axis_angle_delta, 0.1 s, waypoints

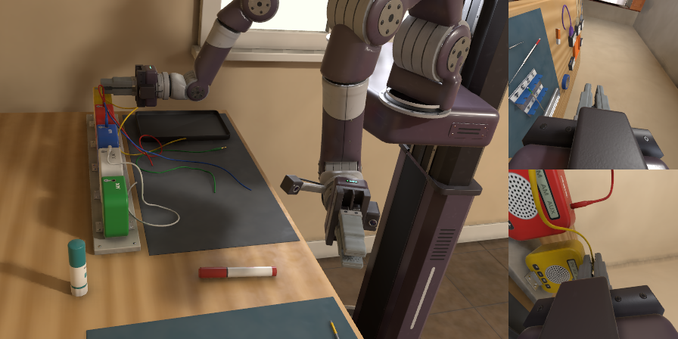R 651 -218 115, 99 16 0, 0 1 100, 8. L 256 503 181, 20 98 -1, 1 1 100, 10. Camera 511 1018 602, -18 -85 -49, -98 14 11

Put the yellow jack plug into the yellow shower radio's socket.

right position: -0.7 -0.7 -0.2; rotation: -0.35 0.83 -0.43 0.5; gripper: 1.0
left position: 0.2 0.0 0.0; rotation: 0.12 0.99 0.00 0.1; gripper: 1.0
